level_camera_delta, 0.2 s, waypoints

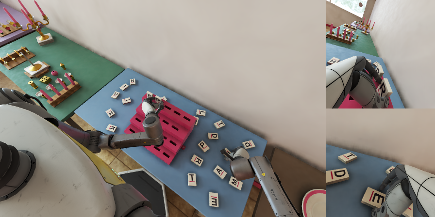R 362 832 237, -13 97 20, 83 -1 56, 32, tips 13 18 134, 16 84 135, 7 47 81, -11 43 71. L -43 671 500, 48 51 71, 84 -3 -55, 21, tips 14 -24 134, 17 -74 135, 7 -48 67, -11 -46 60. Base. Camera 852, -1 83 55, 100 2 0

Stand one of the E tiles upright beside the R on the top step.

R499506500500500500499t500500500i500500500m500501500r500500500 L500500500500500500485t500489497i501513497m500500500r500500500
